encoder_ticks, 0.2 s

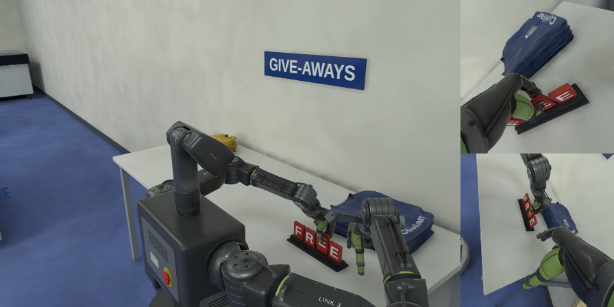R joints 99 72 -79 122 101 -67 1, 406 -219 209, 2 1 -100, 64 77 1, 96, tips 15 -13 123, 24 104 125, 7 106 125, -10 40 66, -21 39 60. L joints 92 20 -98 92 54 -78 82, 561 37 78, -1 4 -100, -100 -8 0, 7, tips 15 -35 124, 24 -56 125, 7 -57 125, -10 -43 56, -22 -41 51. Torso joints 346. Base. Camera -341 -766 828, 51 79 -34, 83 -55 -3
3170,2871,1148,3431,3202,1286,2056,96,15,-13,123,24,104,125,7,106,125,-10,40,66,-21,39,60,3091,2271,937,3091,2664,1162,2982,7,15,-35,124,24,-56,125,7,-57,125,-10,-43,56,-22,-41,51,346,0,0,2048

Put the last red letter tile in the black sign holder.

3170,2871,1147,3431,3202,1286,2056,96,15,-12,123,24,105,125,7,106,125,-10,40,65,-21,39,60,3087,2274,936,3092,2661,1166,2983,0,19,-54,118,22,-46,121,5,-49,122,-10,-44,55,-22,-41,51,346,0,0,2048
